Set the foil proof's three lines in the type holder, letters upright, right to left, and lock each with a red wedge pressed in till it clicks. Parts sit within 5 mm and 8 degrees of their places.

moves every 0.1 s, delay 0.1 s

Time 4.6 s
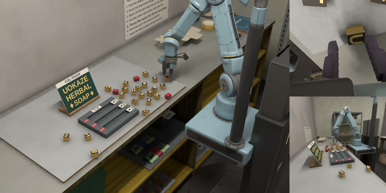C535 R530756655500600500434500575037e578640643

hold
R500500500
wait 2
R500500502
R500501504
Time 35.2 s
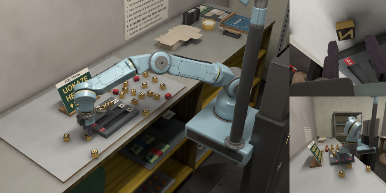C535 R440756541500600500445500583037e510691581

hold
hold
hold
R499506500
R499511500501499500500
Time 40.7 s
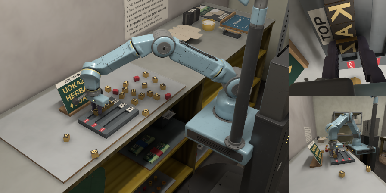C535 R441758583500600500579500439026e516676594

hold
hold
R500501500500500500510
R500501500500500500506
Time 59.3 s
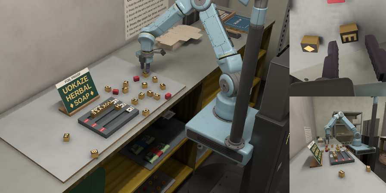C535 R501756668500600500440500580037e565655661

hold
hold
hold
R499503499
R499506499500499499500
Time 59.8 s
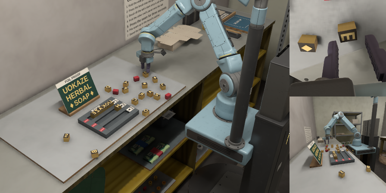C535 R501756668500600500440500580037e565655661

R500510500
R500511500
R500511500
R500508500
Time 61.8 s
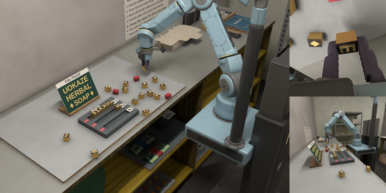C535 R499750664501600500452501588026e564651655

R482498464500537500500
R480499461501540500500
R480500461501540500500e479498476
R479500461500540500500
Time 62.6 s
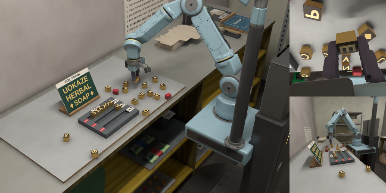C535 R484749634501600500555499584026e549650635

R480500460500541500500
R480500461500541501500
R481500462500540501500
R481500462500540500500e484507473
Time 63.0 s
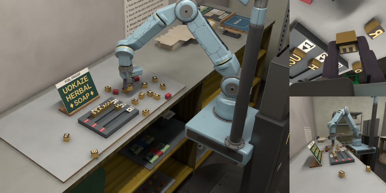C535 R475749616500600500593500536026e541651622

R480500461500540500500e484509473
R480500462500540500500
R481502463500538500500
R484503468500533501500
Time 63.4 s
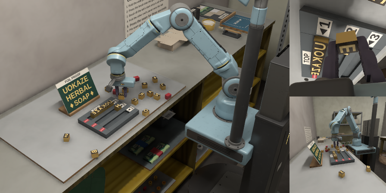C535 R467749600501600500597499477026e534654610

R488504475500526501500
R492503485499517500500
R496503493499508500500
R499501498500503500500
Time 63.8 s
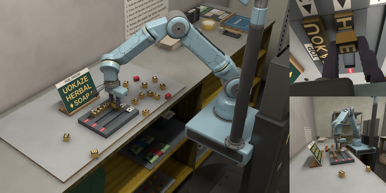C535 R461751588500600500581500441026e530658600

R500500499
hold
hold
R500505501
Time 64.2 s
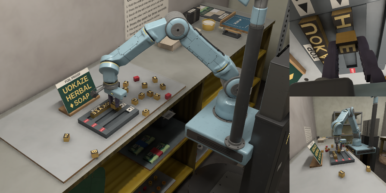C535 R461751588500600500579500439026e530659600

R500511501
R500511501
R501508500
R501508500
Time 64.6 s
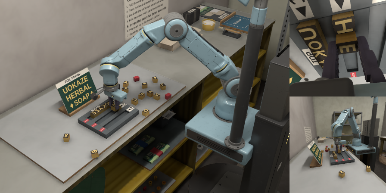C535 R461755588500600500579500439026e528660600

R501508501
R501506501
R500503501
R500501500
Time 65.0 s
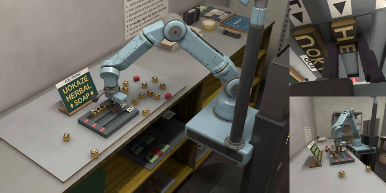C535 R461758588500600500579500439026e527661600

hold
hold
R500500500500500500510
R500500500500500500506
hold
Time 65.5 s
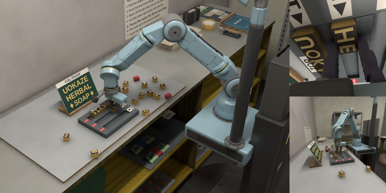C535 R461759588500600500579500439026e527661600

hold
hold
hold
R500494500
R500489501
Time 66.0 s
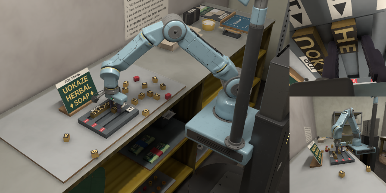C535 R461758588501600500579500439032e527661600

R501486502500498501500
R503488504500495500500
R508492507500487500500
R512495511500480500500
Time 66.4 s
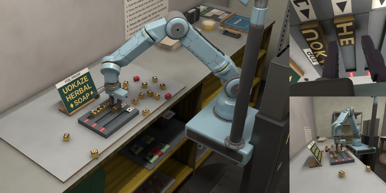C535 R463753590500600500585500447032e530658601

R518498516500473500500
R521500519500468500500
R522500520500466500500e513490524
R522500519500465499500e513491524
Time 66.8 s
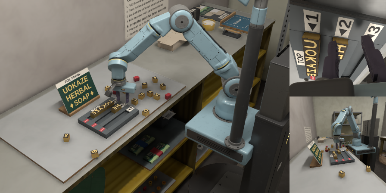C535 R470752597500600500599500483032e534654607

R522500520500465499500e514491522
R522500519500465500500e515491520
R522500520500465500500e515492520
R522500520500465500500e515493520
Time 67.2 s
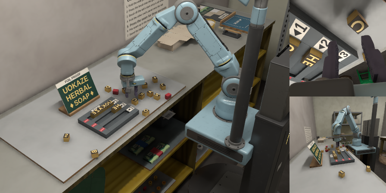C535 R481752607500600499591500542032e542649619

R522502520500465500500e515494519
R522504519500467500500e513496518
R518507516500472500500e509498516
R514508512500477499500e505500513
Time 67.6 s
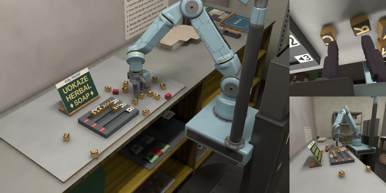C535 R490754615500600499560501580032e548647627

R508508507500486499500e502502508
R504506504501493500500e500502504
R502503502
hold
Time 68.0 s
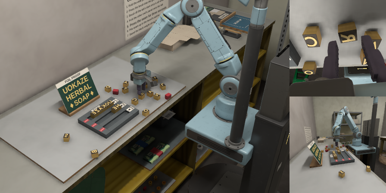C535 R492757617501600500548500588032e548648630

R500500500500500500500
hold
R500501500
R500505500
R500511499
R500514499
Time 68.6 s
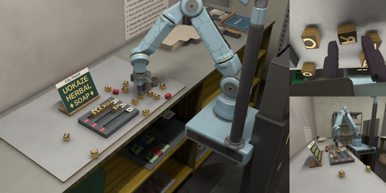C535 R492758617500600500548500588032e548648630

R500512500
R500507501
hold
hold
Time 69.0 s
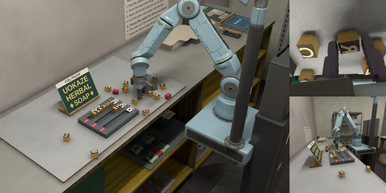C535 R492762617501600500548500588032e545650630

R500500499500500500468
hold
R500500500
hold
hold
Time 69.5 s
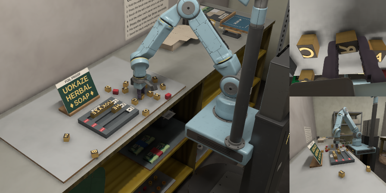C535 R492762617501600500548500588026e545650630

hold
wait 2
R500488500
R500476500
R499471498500498500500
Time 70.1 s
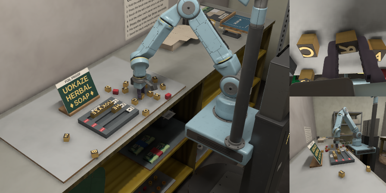C535 R492761617501600500548500588026e546650630

R496474496500495500500
R492482490500489500500
R487490484500482500500
R480496476500475500500
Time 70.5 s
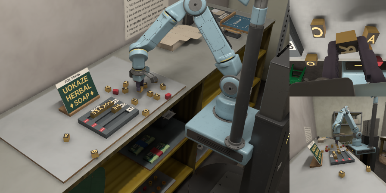C535 R491750615500600500540500592026e551646628

R477499471500469500500
R475500469500466500500
R475500469500466500500
R475500468500465500500
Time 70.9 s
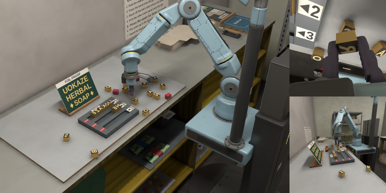C535 R480749601501600500491500600026e540653626

R475500469500466500500
R475501469500466500500e475521495
R476502470500467500500
R479503474500472500500
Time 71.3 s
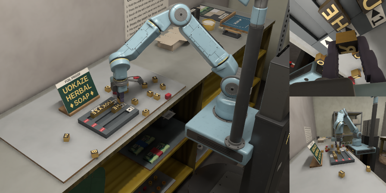C535 R470749589501600501448500585026e532659624

R484504480500478500500
R490504488499486501500
R495503494499493501500
R498501498
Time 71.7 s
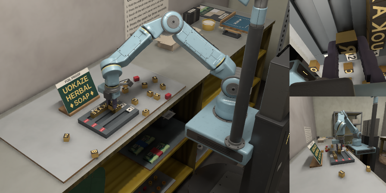C535 R463751580501600500422501563026e525666621

hold
hold
hold
R501505500501500500500
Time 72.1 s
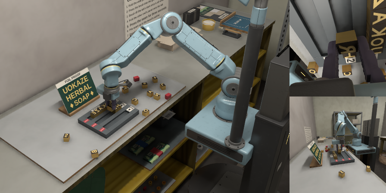C535 R462751580501600500421500561026e524666620

R501510500
R501511500501500500500
R500509501
R500507501
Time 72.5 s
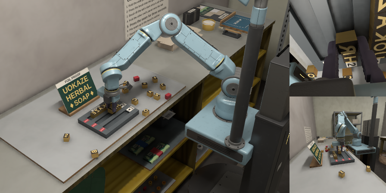C535 R463756580501600501421500561026e523668620

R500507501
R501505501
R501504500
hold
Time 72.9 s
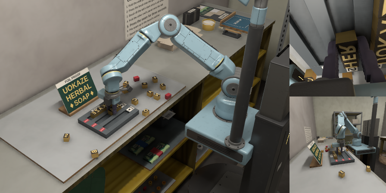C535 R463758580501600501421500561026e522669620

hold
hold
R500500500500500500510
R500500500500500500506
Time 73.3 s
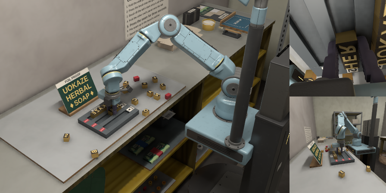C535 R463759580501600501421500561026e522669620

hold
hold
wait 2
R500494500
R500489499
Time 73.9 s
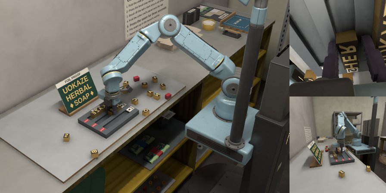C535 R463759580501600501421500561032e522669620

R500486496500498500500
R499488492500496500505
R496492482500491500500
R494495471500486500500
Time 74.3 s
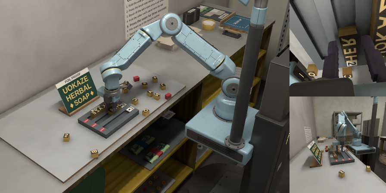C535 R463753578500600501419500559033e523667619

R492498460500481500500
R491500453500477500500
R490501450500476500500
R490500450500476500500e485521469
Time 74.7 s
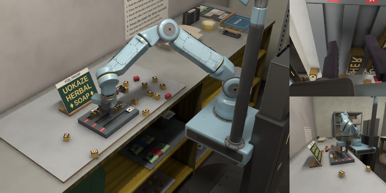C535 R459752559500600502405500530037e517673606

R490500450499475500500
R490501450499475500500
R491503451500476500500
R491505452500477500500
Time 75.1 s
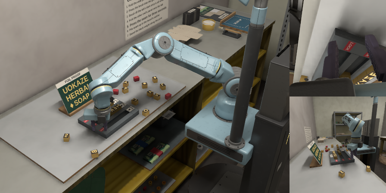C535 R455752540500600501400500498037e513681594

R492507459500480500500
R494508467500484500500
R496507480500490500500
R497506490499495500500
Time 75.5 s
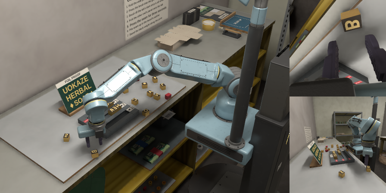C535 R452755522500600501405501468037e511692577

hold
R500501499
hold
hold
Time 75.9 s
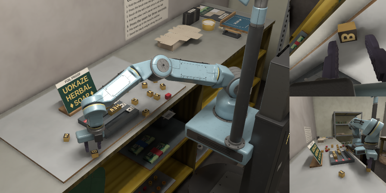C535 R452756519501600500407501464037e511694574

R500505500
R500511500500499501500
R500514500
R500513500500500500500
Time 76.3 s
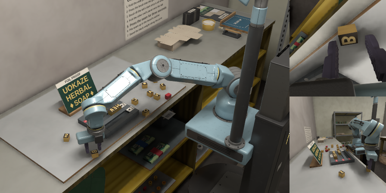C535 R452759519500600500407500463037e510695575

R500508500
hold
hold
R500500500500500500462
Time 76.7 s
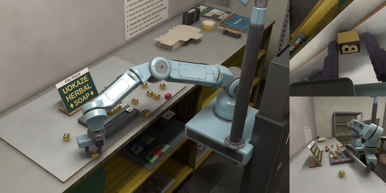C535 R452762519500600500407500463037e510697575

hold
hold
hold
hold
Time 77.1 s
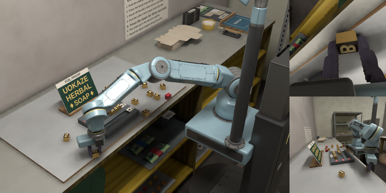C535 R452762519500600500407500463026e510697575

hold
hold
hold
R500488500
R500476501
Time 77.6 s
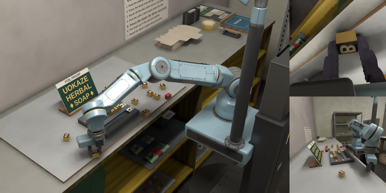C535 R452762519500600500407500463026e510697575

R501471503500502500500
R501474507500504500500
R502481518500509500500e502484518
R504489531500516500500
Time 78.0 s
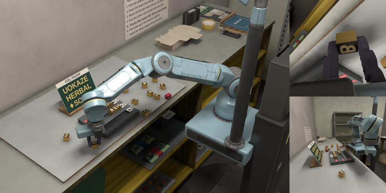C535 R452751522500600500405500467026e512691575

R505496544500523500500
R508498552500528500500
R509499558500531500500
R508499558500531500500
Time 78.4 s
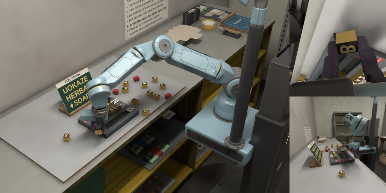C535 R455749545500600500400500509026e515678597

R508500557500531500500e512480542
R508502555500529500500
R507503548500525500500
R506504538500520500500
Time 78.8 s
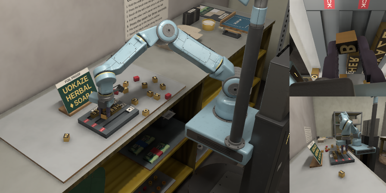C535 R458750568500600500414500550026e520670613

R503504524501513500500
R501503512501507499500
R500501504
hold
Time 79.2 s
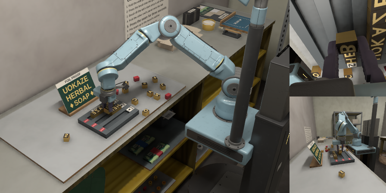C535 R459751575501600501421500561026e522669617

R500499500
hold
R500500500
R500505500
R501511500499500501500
R500511500
